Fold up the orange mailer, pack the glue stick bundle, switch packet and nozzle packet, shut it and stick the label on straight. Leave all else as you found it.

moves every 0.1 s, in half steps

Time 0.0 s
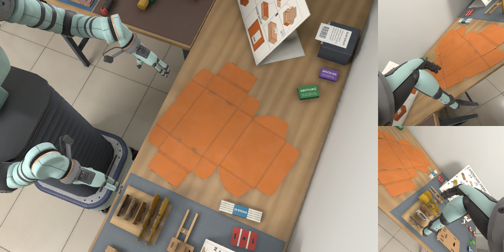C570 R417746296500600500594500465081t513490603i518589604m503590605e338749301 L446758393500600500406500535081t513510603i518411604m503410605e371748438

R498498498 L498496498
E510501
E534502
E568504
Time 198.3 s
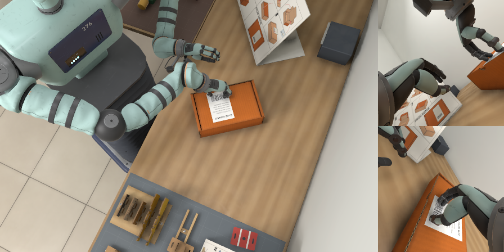C570 R501784381500600500600500500035t512515604i518564605m503562604e426721331 L499778413583551480451586514016t513475604i517446605m504446605e462744492

R496484498t501490500i499510500m500514501 Lt500509500i500491500m500491500
R495464495t500485500i499517500m500522500 Lt500514500i500486500m500486500
R485448480500498500500t500484499i500517499m500519499e502460464 Lt500518500i500483500m500483500
R467446464500496500500t500489500i501511500m500509500e493456440 Lt500517500i500484500m500484500
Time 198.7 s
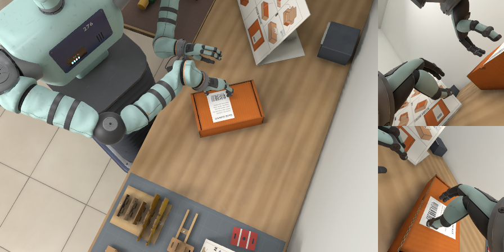C570 R500778379500600500600500500065t513502605i517579606m503581606e426716326 L499778413583551480451586514041t513487604i518433606m504434605e462744492

R451454444500492500500i501504500e474468419
R439464427500490500500m500498500e458476406
R434470419500490502500e446474408
R434472419500490502500e439472413 Lm500499500
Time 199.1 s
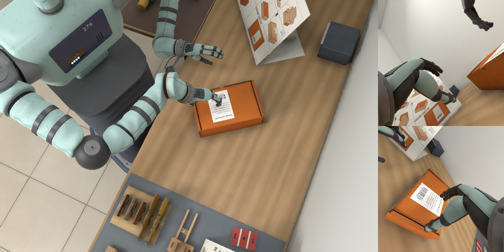C570 R488770365501600500600499507074t513496605i518583606m503583605e417710307 L499778413583551480451586514063t513499604i518423605m504423605e462744492

R434470419500488502500
R434472419500488502500
R434470419500488502500
R434472421500490502500
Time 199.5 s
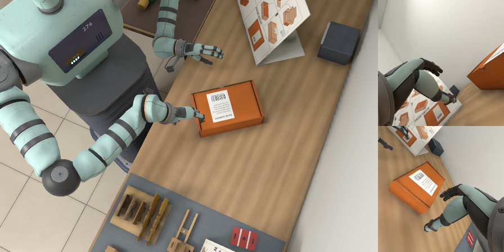C570 R474764347501600500599499515074t513496605i518583606m503582605e401704290 L499778413583551480451586514064t513499604i518423605m504423605e462744492

R444476434500492502500
R458482451500494502500
R477490475500496502500
hold
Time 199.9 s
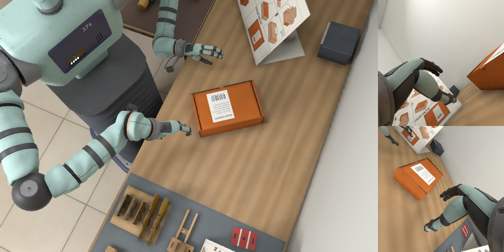C570 R465760336500600500598500520074t513496605i518583606m503582605e389699282 L499778413583551480451586514064t513499604i518423605m504423605e462744492

R498498500
hold
hold
hold
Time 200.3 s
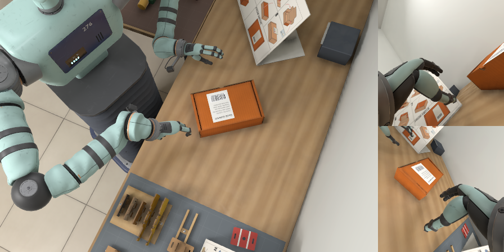C570 R465760336500600500598500520074t513496605i518583606m503582605e389699282 L499778413583551480451586514064t513499604i518423605m504423605e462744492

hold
hold
hold
hold
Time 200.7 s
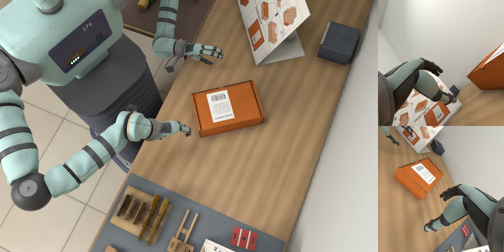C570 R465760336500600500598500520074t513496605i518583606m503582605e389699282 L499778413583551480451586514064t513499604i518423605m504423605e462744492

hold
hold
hold
hold
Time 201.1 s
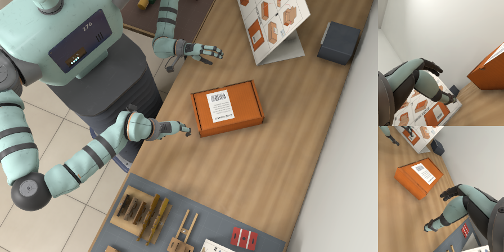C570 R465760336500600500598500520074t513496605i518583606m503582605e389699282 L499778413583551480451586514064t513499604i518423605m504423605e462744492

done
